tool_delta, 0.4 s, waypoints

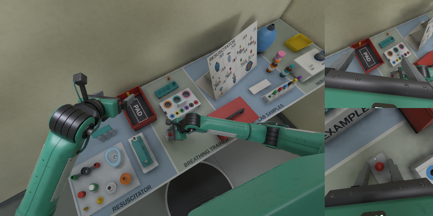R 2 866 226, -50 87 -5, -10 0 100, 42. L -188 473 264, 17 68 71, 98 -7 -18, 110. Base. Camera 895, -4 91 41, 100 5 0

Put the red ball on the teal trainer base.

R500500501500500500477 L500500500500500500500 B500500500
